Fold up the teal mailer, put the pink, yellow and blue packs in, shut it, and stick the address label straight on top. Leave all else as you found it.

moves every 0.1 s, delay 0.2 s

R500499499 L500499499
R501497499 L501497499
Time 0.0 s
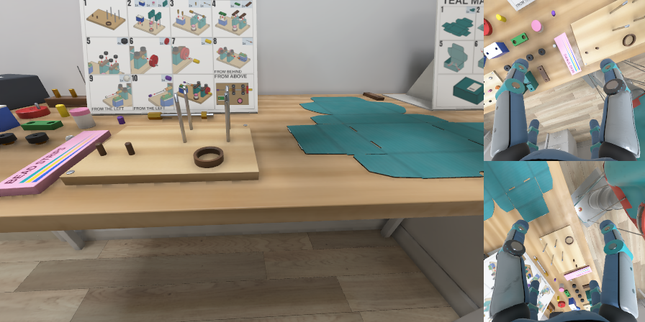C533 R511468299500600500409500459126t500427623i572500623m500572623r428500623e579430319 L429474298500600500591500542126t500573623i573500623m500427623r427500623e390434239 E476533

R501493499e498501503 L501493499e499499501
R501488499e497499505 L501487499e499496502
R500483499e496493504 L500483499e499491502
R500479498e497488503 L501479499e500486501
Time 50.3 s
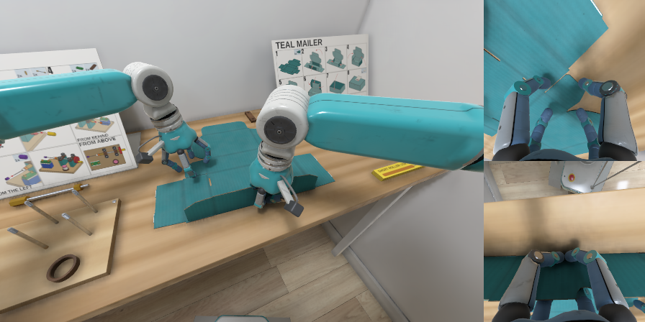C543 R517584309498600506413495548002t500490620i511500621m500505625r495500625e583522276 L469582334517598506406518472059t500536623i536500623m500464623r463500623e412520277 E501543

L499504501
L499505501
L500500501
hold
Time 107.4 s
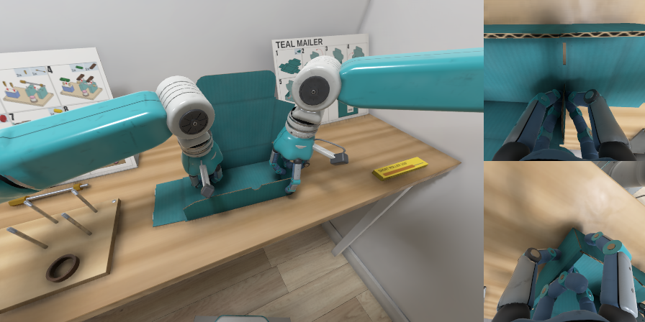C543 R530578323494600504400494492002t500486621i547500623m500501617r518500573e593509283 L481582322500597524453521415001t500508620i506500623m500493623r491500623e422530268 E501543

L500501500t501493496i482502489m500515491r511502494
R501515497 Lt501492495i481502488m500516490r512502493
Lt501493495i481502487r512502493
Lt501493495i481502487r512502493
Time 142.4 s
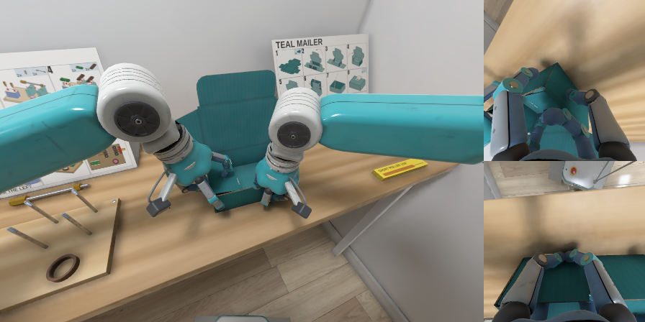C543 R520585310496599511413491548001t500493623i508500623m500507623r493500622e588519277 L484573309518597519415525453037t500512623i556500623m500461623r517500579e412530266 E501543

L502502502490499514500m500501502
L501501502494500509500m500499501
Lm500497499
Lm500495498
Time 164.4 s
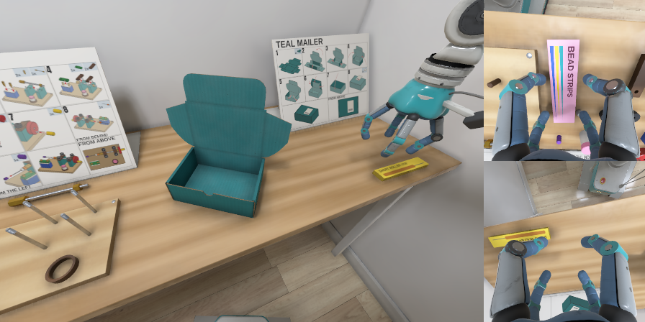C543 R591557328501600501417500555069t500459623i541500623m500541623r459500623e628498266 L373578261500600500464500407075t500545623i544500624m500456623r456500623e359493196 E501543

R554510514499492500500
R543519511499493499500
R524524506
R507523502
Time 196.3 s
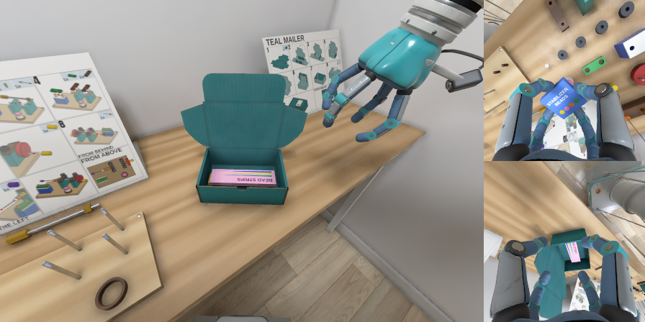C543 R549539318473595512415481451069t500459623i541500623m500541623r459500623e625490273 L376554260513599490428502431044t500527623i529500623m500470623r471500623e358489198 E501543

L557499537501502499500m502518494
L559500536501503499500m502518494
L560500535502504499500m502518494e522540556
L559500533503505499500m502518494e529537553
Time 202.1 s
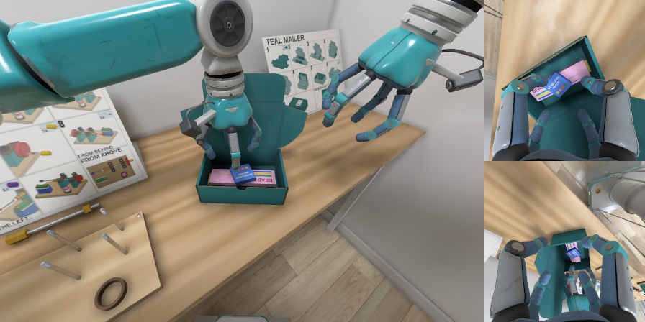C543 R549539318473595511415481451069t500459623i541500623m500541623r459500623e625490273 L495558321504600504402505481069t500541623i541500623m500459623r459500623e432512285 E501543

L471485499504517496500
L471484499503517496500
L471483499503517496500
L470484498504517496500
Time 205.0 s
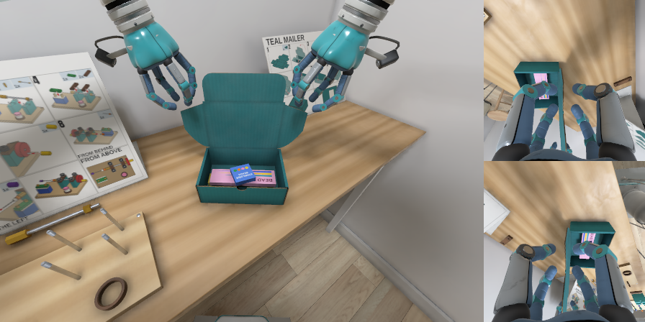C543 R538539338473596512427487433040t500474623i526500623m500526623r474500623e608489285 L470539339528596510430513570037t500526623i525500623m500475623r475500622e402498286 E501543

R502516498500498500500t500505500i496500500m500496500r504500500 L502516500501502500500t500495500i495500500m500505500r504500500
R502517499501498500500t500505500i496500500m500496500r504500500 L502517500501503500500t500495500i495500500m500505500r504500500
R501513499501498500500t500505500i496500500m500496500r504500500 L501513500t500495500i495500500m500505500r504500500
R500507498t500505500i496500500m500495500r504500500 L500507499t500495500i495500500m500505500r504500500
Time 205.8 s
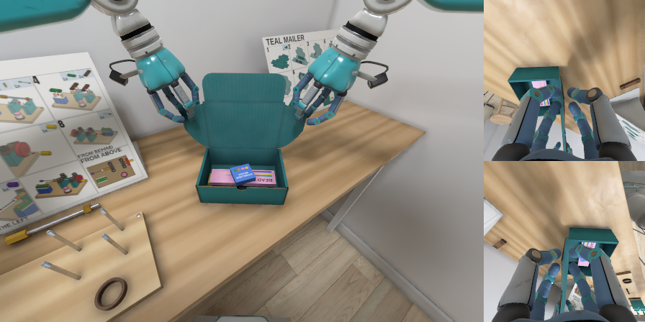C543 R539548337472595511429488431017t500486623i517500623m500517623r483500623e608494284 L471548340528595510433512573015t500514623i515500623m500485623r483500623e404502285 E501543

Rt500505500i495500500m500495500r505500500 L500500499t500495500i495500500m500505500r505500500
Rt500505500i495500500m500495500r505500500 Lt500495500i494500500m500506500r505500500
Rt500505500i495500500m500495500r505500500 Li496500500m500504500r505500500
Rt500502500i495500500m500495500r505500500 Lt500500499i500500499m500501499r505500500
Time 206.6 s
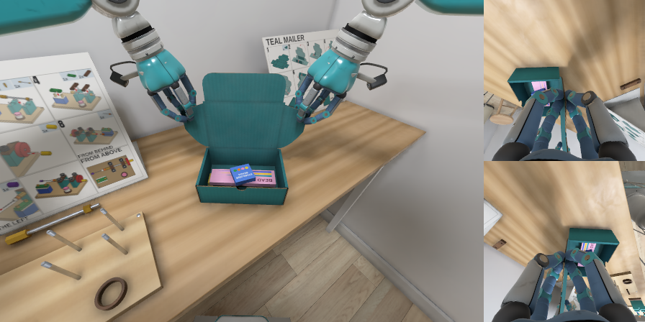C543 R539548337472595511429488431005t500492624i512500623m500510624r491500624e608494284 L471548340528595510433513573006t500509623i511500623m500490624r491500624e404502284 E501543

Rt500513493i482500490m500482490r515500489 Lt500487493i481500489m500519489r515500489
Rt500513492i482500490m500482489r517500489 Li483500490r516500490
Ri484500490
Ri484500491r515500490 Lr515500491
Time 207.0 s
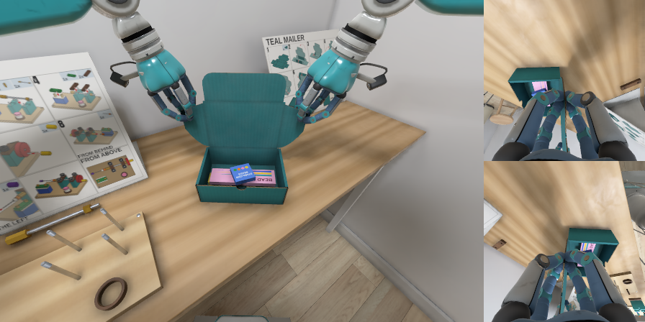C543 R539548337472595511429488431000t500494623i509500623m500508623r492500623e608494284 L471548340528595510433513573001t500507623i508500623m500492623r493500623e404502284 E501543

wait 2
R500498497499504500500 L500498497499496500500
R500498495499509501500 L500498495499490500500
R499499492498517502500 L501498492498482499500
R498498489496524502500 L502498489497476498500
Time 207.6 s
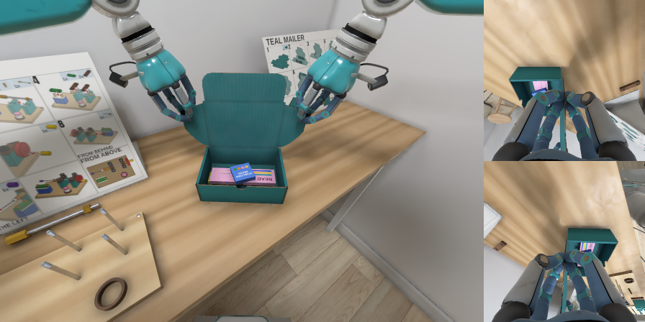C543 R539548336473595512425487435000t500494623i508500623m500508623r493500623e608494283 L471548339528596510428513568001t500507623i508500623m500492623r493500623e404503284 E501543

R496497487495529503500 L503498487496471496500
R493498486495533505500 L505498486496467496500
R491499487496535506500 L507498487495465495500
R490498488496536506500 L510498488495464494500
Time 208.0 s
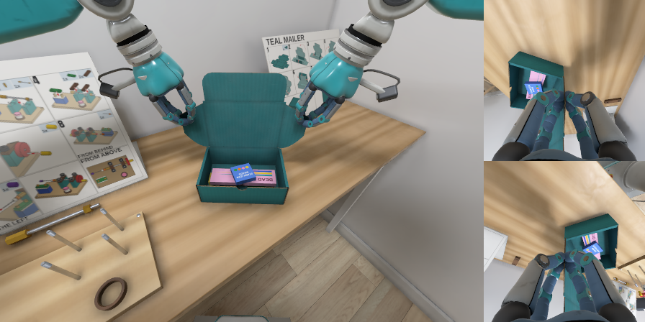C543 R537548332475595516408481467000t500494623i508500623m500508623r493500623e610496282 L472548335527595516409519538001t500507623i507500623m500492623r493500622e402506282 E501543

R489498489495534506500 L511499489496466494500
R488498491495534507500 L512498490497466494500
R487498493496533507500 L513498492497467494500
R486498494497533506500 L514498493497468495500
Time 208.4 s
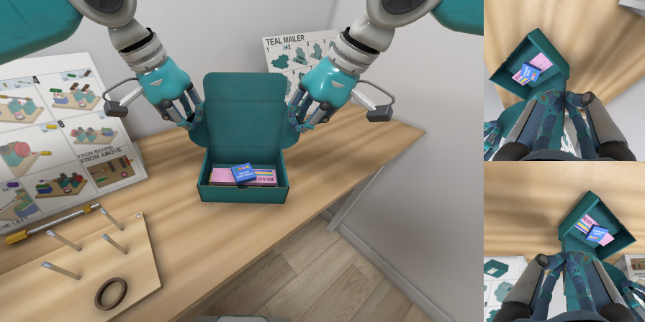C543 R532548328477594525408471525000t500494623i508500623m500508623r493500623e608503280 L476548330524594524406529480001t500507623i508500623m500492623r493500623e405514278 E501543

R485499496498533506500 L514498495497468495500
R485499498498532506500 L515499497498468494500
R485499500498530507500 L515499499499469493500
R486498502499529507500 L515498501499471493500t500490494r516501489
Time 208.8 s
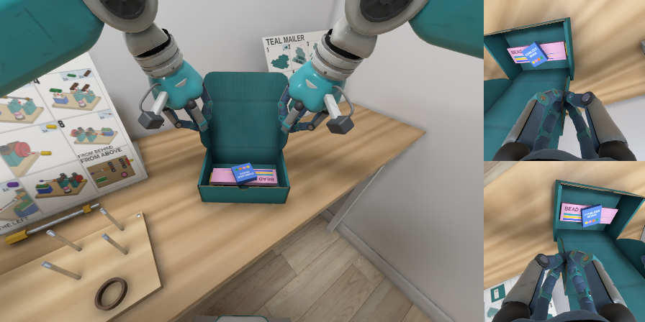C543 R527548326483593532433466566000t500494623i509500623m500508623r492500623e601510279 L482548329518593531430534438001t500507623i508500623m500492623r492500623e413520276 E501543

R488498502499524506500 L512498501499476494500
R490499502500518505500 L510499501500482495500
R493499501500511504500 L507499501500489496500
L505498500500496498500
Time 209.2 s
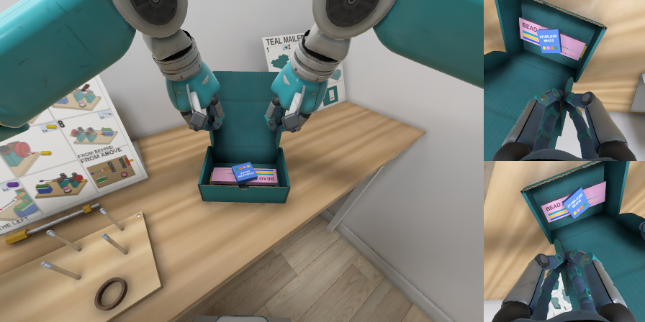C543 R522548328489592536465462586000t500494623i509500624m500508624r491500623e593514279 L486548330513592536461538416001t500506622i508500623m500492623r491500622e421524275 E501543

R501498498500492499500 L500498498500508501500
R505499496501481496500 L494499496500520504500
R510499496501469494500 L489499496501531506500
R515499496501461492500 L485499497502539507500
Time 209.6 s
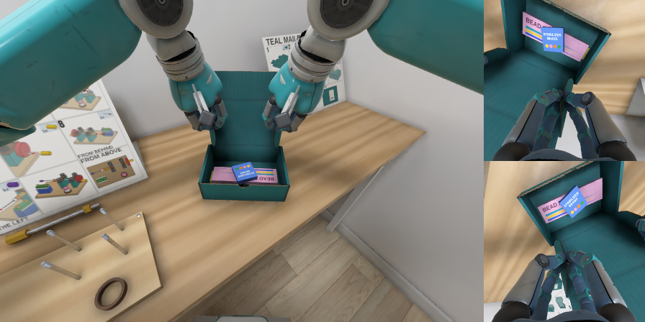C543 R523548327488593536458463583000t500494623i509500624m500508623r491500622e594513279 L485548329514593534453537420001t500506622i508500623m500492623r492500622e420523275 E501543

R517498498502460492500 L484499499502541507500
R516498501503463494500 L484498502502538507500
R512499502502471496500 L488499503502528505500
R508499502502481497500 L492499502502518502500
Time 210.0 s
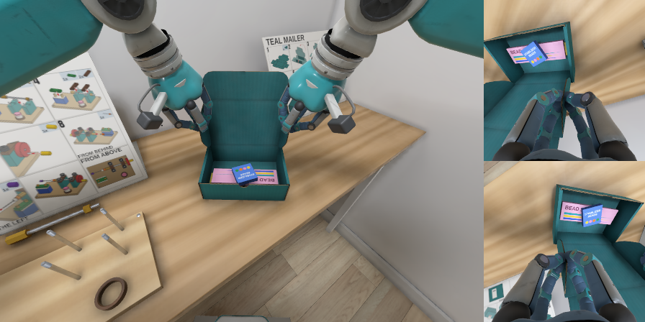C543 R530548327480594528417468545000t500494623i509500623m500508623r492500622e605506279 L479548329522594527414531460001t500506622i508500623m500492623r492500622e408516277 E501543

R504498500501491498500 L496499501501509501500
hold
R501499499t500513492i484501490m500484490 L500498499500501500500
Lr515500491
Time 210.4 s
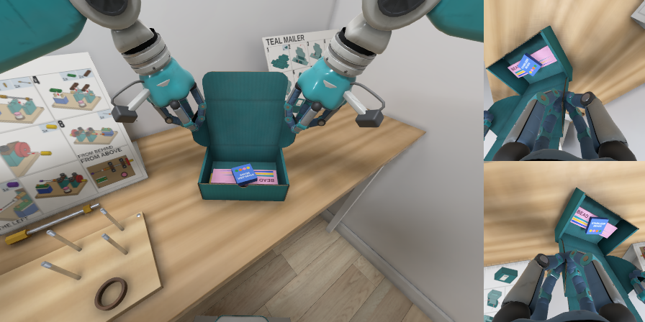C543 R532548327478594525409471529000t500494623i509500623m500508623r492500622e607504279 L477548330524594524408530476001t500507622i508500623m500492623r492500622e406514278 E501543

hold
Rt500510494i488501493m500487493r512500493 Lt500493496i487500493m500513493r512500494
R500498499t500503498i496500498m500496498r504500498 Lt500497499i496500498m500505498r504500498
Rt500499500i501500500m500501500r499500500 Lt500501500i501500500m500499500r499500500
Rt500498500i502500500m500502500r498500500 L500498499t500502500i502500500m500498500r498500500
Rt500497500i503500500m500503500r497500500 Lt500503499i503500499m500497499r497500499
Rt500496500i504500500m500504500r496500500 Lt500504499i504500499m500496499r496500499
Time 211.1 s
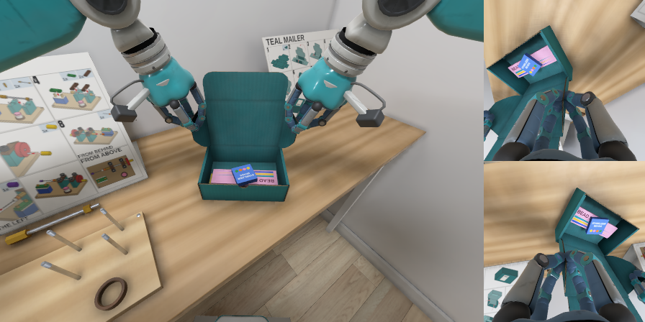C543 R532548327478594525409471530004t500492623i510500624m500509624r491500623e607504279 L477548330524594524408530476004t500508623i509500624m500491624r491500623e405514278 E501543

R500498499t500486499i512500499m500512499r487500500 Lt500513500i513500499m500487499r487500500
Rt500481499i517500499m500518499r481500500 Lt500519500i518500500m500482500r482500501
Rt500485500i514500500m500515500r486500501 Lt500514500i514500500r486500501
Li508500501m500491501
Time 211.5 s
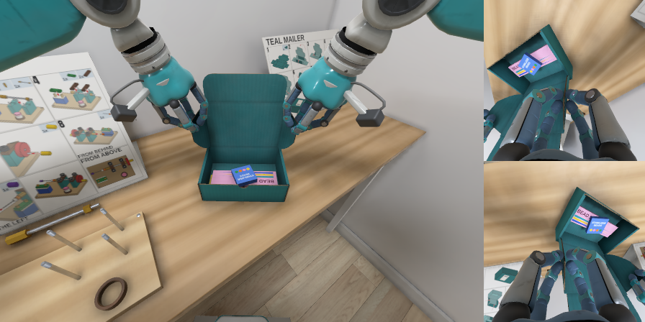C543 R532548327478594525409471530020t500483623i517500623m500516623r483500622e607504279 L477548330524594524408530476021t500517623i517500622m500483623r483500622e405514278 E501543

Lm500497500
Rm500501500 Lm500499500r498500500
Rr499500500 Lt500500501i501500500
hold
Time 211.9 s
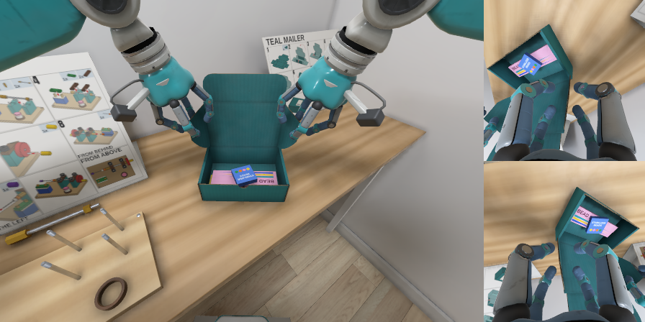C543 R532548327478594525409471530043t500472623i528500623m500528623r472500623e607504279 L477548330524594524408530476043t500528623i528500623m500472623r472500623e405514278 E501543

R500496499 L500496499
R500488499 L500489499
R500481497500501501500 L500480499500499500500
R502483487497508503500e506494500 L501473499500496499500
R503490475494517504500 L504467499499492498500
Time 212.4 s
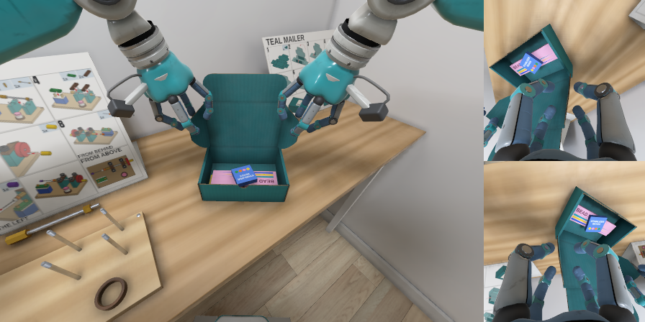C543 R532543327477594525410470530043t500472623i528500623m500528623r472500623e608502280 L477544330524594524408530475043t500528623i528500623m500472623r472500623e405512279 E501543

R502501467492523505500 L507462498498487497500
R501513465491525505500 L510459499497483497500
R497527477493519502500 L517467504496482498500
R493538492496512499500 L524476511496484499500e529482518
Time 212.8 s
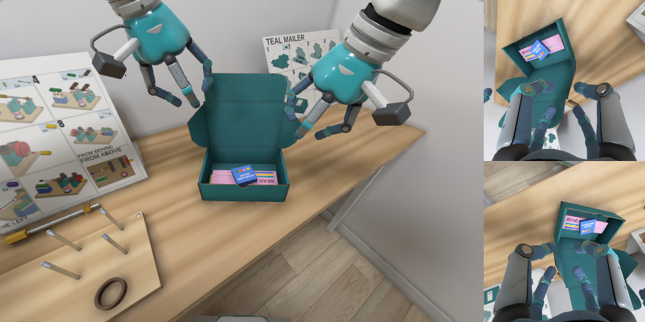C543 R533544314478595522426469560043t500472623i528500623m500528623r472500623e611506276 L480528330523594526415533458043t500528623i528500623m500472623r472500623e409507284 E501543

R491540501497507497500 L528485517495487501500e531476519
R491536504497503496500 L529493519495490503500e534477517
R492527504498501497500 L524496516497493503500
R494518503498500498500 L518497511498495502500
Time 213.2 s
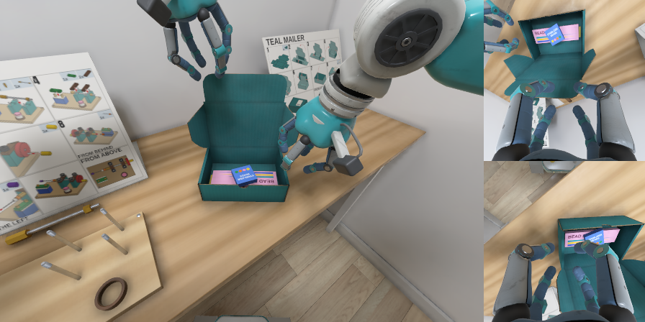C543 R530561313485597519433475570043t500471623i528500623m500528623r472500623e604514274 L491521336517596523426528439043t500528623i528500623m500472623r472500623e424498292 E501543

R497508502 L509497505
hold
hold
hold
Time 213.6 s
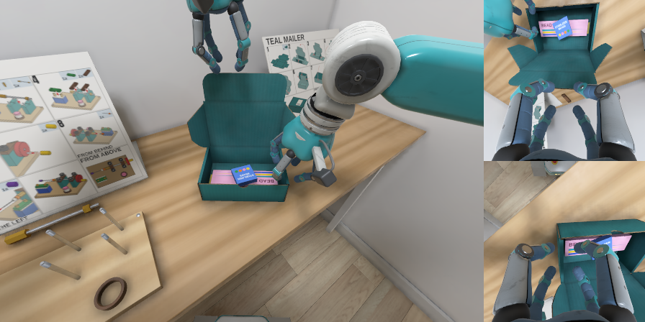C543 R528567314486598517433478571043t500471623i528500623m500528623r472500623e601516274 L496521340514597521428525435043t500528623i528500623m500472623r472500623e430495294 E501543

R500503500t500505500i495500500m500495500r506500500 L500505499501499500500t500494500i495500500m500505500r504500500
R501507502 L500512498502499500500
R501509503t500505500i495500500m500495500r506500500 L500514498503499499500t500494500i495500500m500505500
R501509503500499500500t500505500i495500500m500495500r506500500 L500513498t500494500i495500500m500505500r504500501
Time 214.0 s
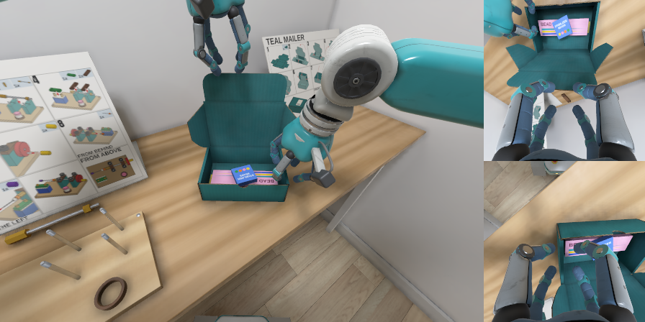C543 R528568315486597518433478571037t500475623i525500623m500525623r475500624e601516274 L496523339514596523429526435035t500524623i525500623m500475623r474500623e430497293 E501543

R500509503t500505500i495500500m500495500r506500500 L500508499502500500500t500494500i495500500m500505500r504500501
R501508502t500505500i495500500m500495500r506500500 L500503499t500494500i495500500m500505500r505500500
R501505501t500505500i495500500m500494500r506500500 L500501499500500500500t500494500i495500500m500505500r506500500
R500502500t500505500i495500500m500494500r506500500 L500501499t500494500i495500500m500505500r506500500
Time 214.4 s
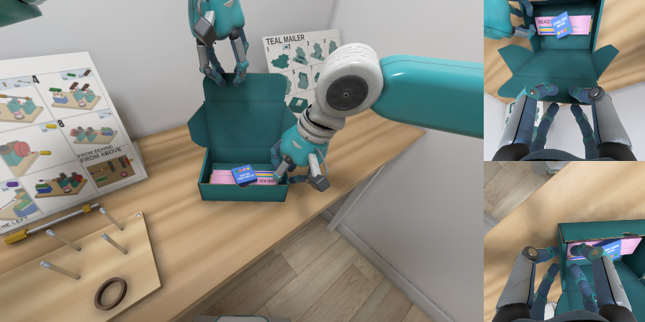C543 R529573317486598517432478570026t500481623i520500623m500520623r482500624e600518273 L496528339514595526429528435023t500517623i520500623m500480623r478500624e428499292 E501543

Rt500505500i494500500m500494500r506500500 Lt500494500i494500500m500505500r506500500
R500500499t500505500i494500500m500494500r506500500 L500500499t500494500i494500500m500505500r506500500
R500501499t500505500i494500500m500494500r502500499 Lt500494500i494500500m500506500r506500500
R500501499t500502500i494500500m500499500 Lt500494500i494500500m500506500r506500500
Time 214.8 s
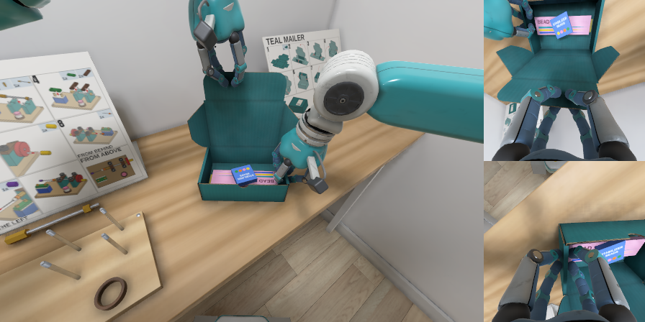C543 R529574317486597517432478570014t500487623i514500624m500514624r488500624e600518273 L496528339514596526429528435010t500509624i514500624m500486623r485500624e428500292 E501543

Rt500504498i494500497m500493496r509500496 Lt500499499i494500499m500501499r507500499
Rt500508495i488500493m500486492r515500493 Li494500499r502500499
Rt500511493i484500489m500482489r519500489 Li493500499
Rr518500490 Lt500494498i495500497m500506498r506500497
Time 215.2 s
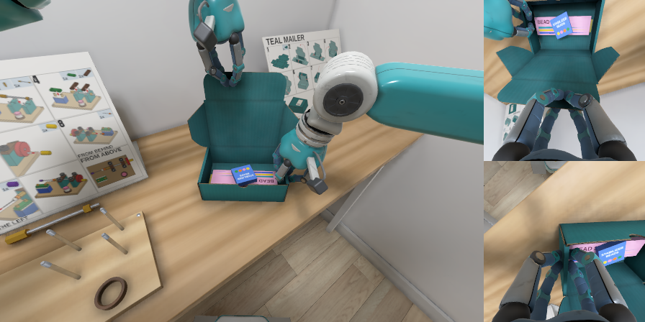C543 R529574317486597517432478570010t500489623i512500624m500512624r489500623e600518273 L496528339514596526429528435006t500507624i509500624m500487624r489500624e428500292 E501543

Rt500508496i487500492m500486492r515500492 Lt500490495i490500493m500512494r513500493
Rt500506497i489500494m500488494r513500494 Lt500486493i484500489m500518491r519500490
Lt500486492i484500489r518500489
Rt500507496m500487493r514500492 L500499496506500500500t500487492r517500490
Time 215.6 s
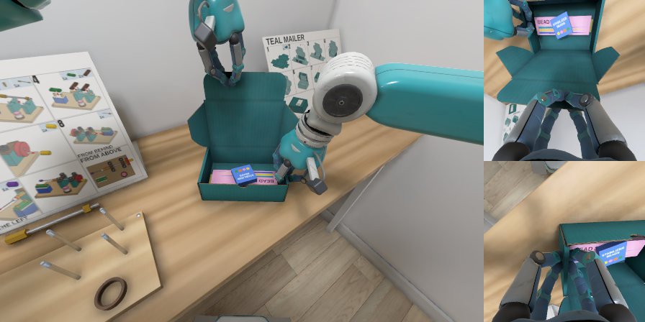C543 R529574317486598518432478570009t500490622i511500623m500511623r489500623e600518273 L496529339514596526429528435003t500506624i507500623m500489623r491500623e428500292 E501543

Rt500508495i487500492m500485491r515500491 L500501489519500500500
Rt500509495i485500491m499484491r517500490 L499505483530500500500
Rt500506497i489500494m499488494r512500494 L499508482535500499500
L500512484535500499500
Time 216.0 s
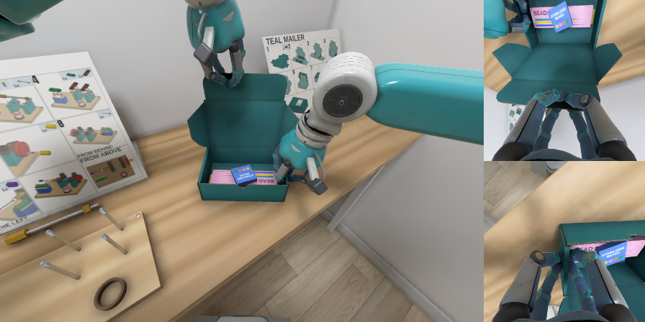C543 R529574317486598518432478570008t500490622i511500623m500511623r489500623e600518273 L496529336514586549429543445002t500506623i507500623m500490623r491500623e423505289 E501543

Rt500507496i488500493m499486492r514500492 L500516486535500499500
Rt500506497i489500494m499487493r514500493 L500519488535499499500
Rm499488493r513500493 L500521492535499499500
Rm499488494 L501518494530500499500
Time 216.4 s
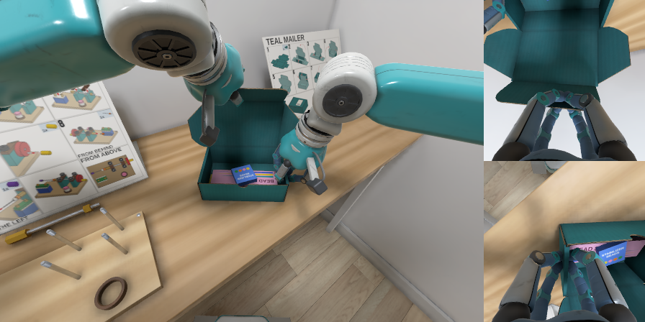C543 R529574317486598518432478570009t500490622i511500623m500512623r489500623e600518273 L496534331515549586430566474001t500506623i507500622m500491622r492500623e417516280 E501543

Rm499487493r514500493 L501510496516501500500t500487492m500513492r516501490
Rm499488494r513500494 Lr516501491
Rt500507496i487500493m499486492r514500492
Rt500508495i486500491m499485491r516500491 L500501500500500500500m500512493r516501491
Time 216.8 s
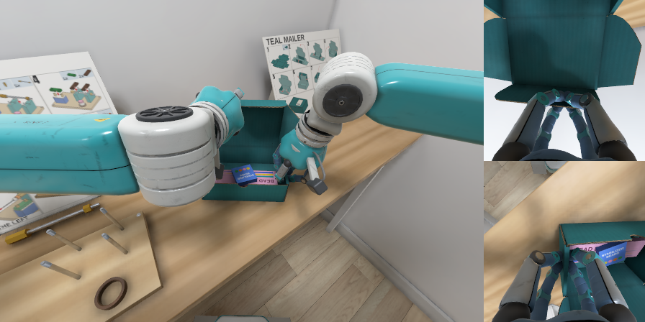C543 R529574317486598518432478570009t500489622i511500623m500512623r489500623e600518273 L496539330515524596430571493001t500506623i507500622m500492622r492500623e416522275 E501543

Rt500509495i484500491m499483490r517500490 Lr516501491
Rm499483490 Lr515502491
Rm499483490 Li484501490r515502491
Rt500505498i490500495m499490495r511500495 Lt500492495i490500494m500507496r510501495
Rt500501499i498500499m500498499r502500499 L500499501498500500500t500499499i498500499m500501499r502500499
R500498499t500499500i501500500m500501500r499500500 L500498501496500500500t500501500i501500500m500499500r499500500
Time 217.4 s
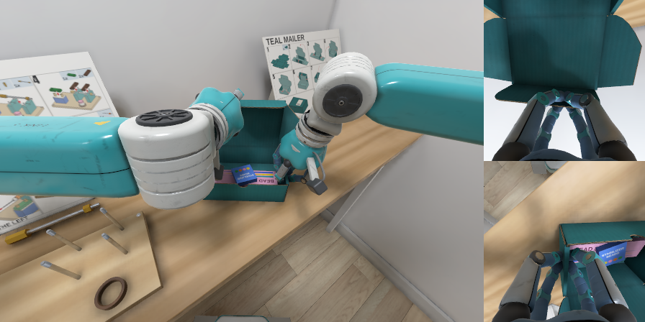C543 R529574317487598518432478570008t500490622i511500623m500511623r489500623e600518273 L496539330515523596430571494001t500506623i507500622m500492622r491500623e416522275 E501543

Rt500498500i502500500m500502500r497500500 L501497501496500501500t500502500i502500500m500498500r498500500
R500495500t500497500i503500500m500503500r496500500 L500494496495500501500t500503500i503500500m500497500r497500500
R500488500t500494500i506500500m500506500r492500500 L499487485491500500500t500507500i506500500m500494500r494500500e500494504
R501481500t500484500i515500499m500515499r483500499 L495482478486500499500t500516499i514500500m500483500r484500499
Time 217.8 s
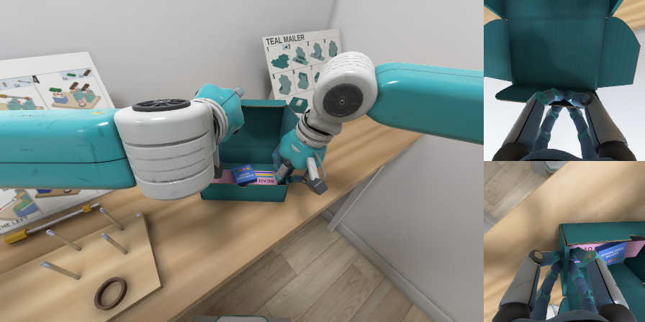C543 R529574317486598517432478570013t500487623i514500623m500514624r487500624e600518273 L496538330515528595430570490006t500509624i509500623m500489622r489500623e416521276 E501543

R504476499t500479500i521500499m500521499r478500499 L486481478481500497500t500519499i522500500m500476500r478500499
R509470499500501502500t500476501i526500500m500526500r475500500 L473484484475499495500t500520500i527500501m500473501r474500500
R518461499500503505500t500475500i526500500m500526500r475500500 L457489493470499491500t500526500i529500500m500473500r473500500
R525454498499505507500t500483500r482500500 L448494501466499488500t500523500i523500500m500479500r479500500e448483488
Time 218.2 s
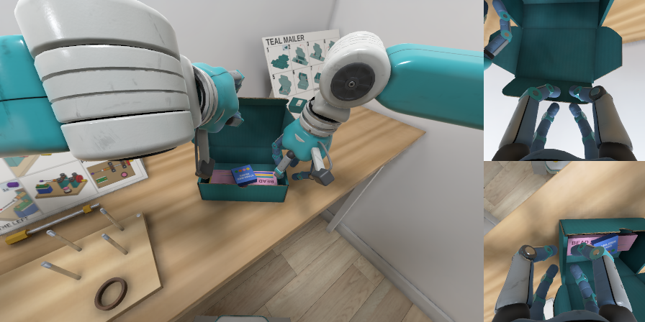C543 R529567317486597517432478570040t500473623i526500623m500526623r473500623e601516275 L493533322516546587431569476034t500523623i521500623m500476623r476500623e413519277 E501543

R527452498499505507500 L448496508464497487500m500489500r487500500e452478489
R527453501498505507500 L454495517464494488500
R522460513496507506500i502500500m500502500 L474497533468490491500m500499500
R516467525494510505500 L492499548472487495500
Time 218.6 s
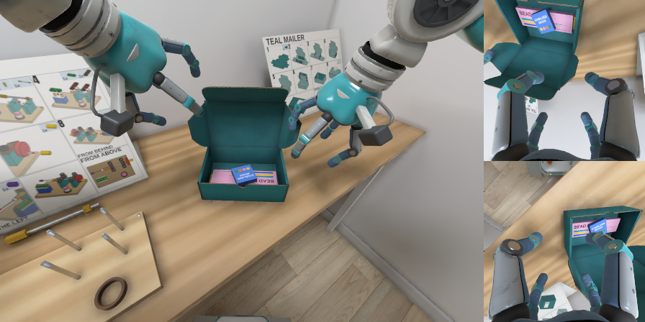C543 R540546316477596518440472575088t500449623i550500623m500550623r449500623e616506272 L470530322526582551446556438088t500551623i550500623m500449623r449500623e391510272 E501543

R509478534493512503500 L499500550475487498500
R502488537492512502500 L500499544478488498500
R498491539492512501500 L501500539481489498500
R498492545491514501500 L513505528486492499500
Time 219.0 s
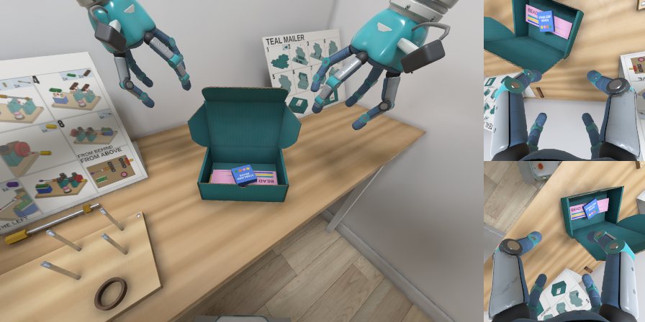C543 R546534328473595513454476586090t500448623i552500623m500552623r448500623e613500277 L465530341527594519464528411090t500552623i552500623m500448623r448500623e403501285 E501543

R496492549490515502500 L526510517491495500500
R484498537493511501500 L527510507496497501500
R473506518497506500500 L521507500
R472508505499503500500 L511503497
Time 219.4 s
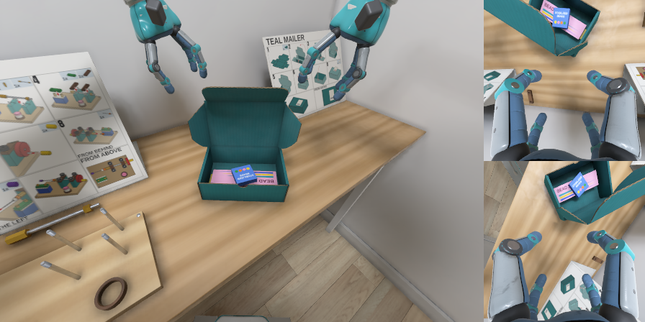C543 R544531347472596505474488596090t500448623i552500623m500552623r448500623e598494288 L473533352528596503473510404090t500552623i552500623m500448623r448500623e419496292 E501543

R479506500
R489503499
hold
hold
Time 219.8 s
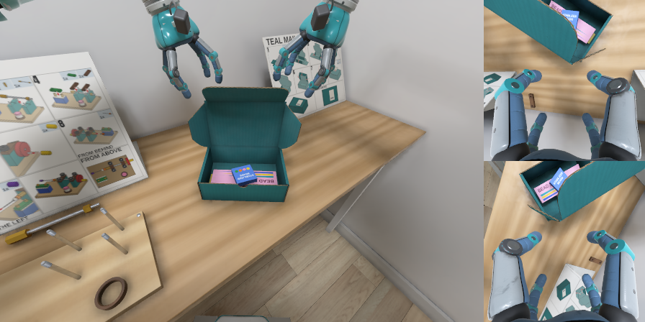C543 R533534350472596503477490597090t500448623i552500623m500552623r448500623e590495290 L477534352527596503474511404090t500552623i552500623m500448623r448500623e421497292 E501543

hold
hold
R500499499
hold
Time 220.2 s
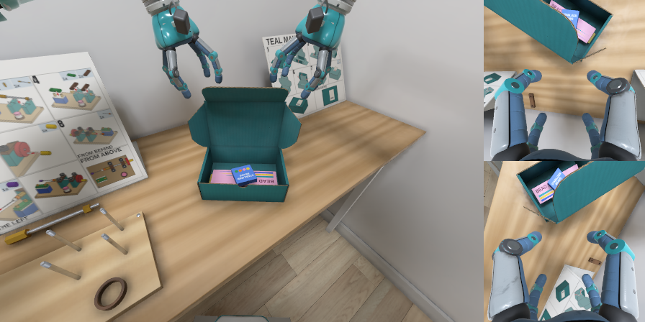C543 R533534350472596504477490597090t500448623i552500623m500552623r448500623e590495290 L477534352527596503474511404090t500552623i552500623m500448623r448500623e421497292 E501543

hold
R499511494 L500511495
R498522490500501500500 L500522491500501499500
R497524488 L502524489
R494518489 L504518490500501500500
R491510490 L507511490
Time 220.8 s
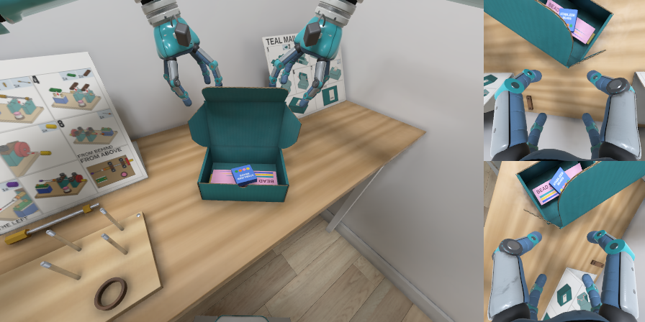C543 R533541348472596504478490597090t500448623i552500623m500552623r448500623e591499288 L477541350528596503474511404090t500552623i552500623m500448623r448500623e420502290 E501543

R489503490 L510503490
R490500491 L510500490
R490501490 L510501489
R490502489 L509501489
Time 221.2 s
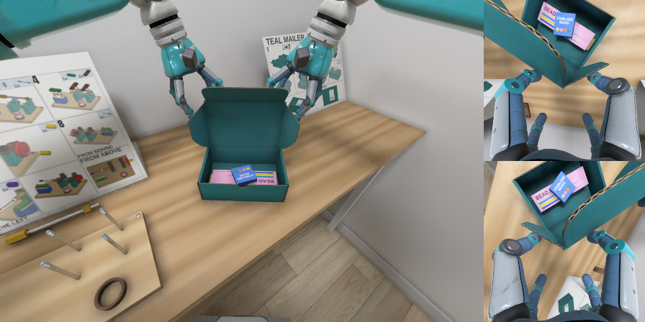C543 R529545344472596504478490597090t500448623i552500623m500552623r448500623e591502287 L480545346528596503473511404090t500552623i552500623m500448623r448500623e421505288 E501543

R491502489t500499500 L508502489
R494500493501501501500 L505501492
R498499497
R500499499500500500500
